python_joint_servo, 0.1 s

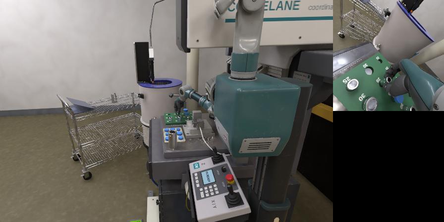R joints -26 49 66 67 34 -64 15, 171 -814 70, 0 0 -100, 30 -96 0, 12, tips 15 34 124, 24 61 125, 6 62 125, -10 43 56, -22 42 51. Torso joints 788. Base. Camera 293 559 610, -2 -93 -36, -100 3 -3
arm.servo_j([-0.448, 0.851, 1.153, 1.175, 0.590, -1.121, 0.257])
arm.gripper.move(0.012)
arm.move_thumb(0.015, 0.034, 0.124)
arm.move_index(0.024, 0.061, 0.125)
arm.move_middle(0.006, 0.062, 0.125)
arm.move_ring(-0.010, 0.043, 0.056)
arm.move_little(-0.022, 0.042, 0.051)
torso.move(0.788)
base.move(0.000, 0.000, 0.000)

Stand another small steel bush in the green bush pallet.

arm.servo_j([-0.451, 0.844, 1.155, 1.183, 0.589, -1.123, 0.258])
arm.gripper.move(0.000)
arm.move_thumb(0.016, 0.045, 0.121)
arm.move_index(0.023, 0.055, 0.123)
arm.move_middle(0.006, 0.058, 0.123)
arm.move_little(-0.021, 0.041, 0.052)
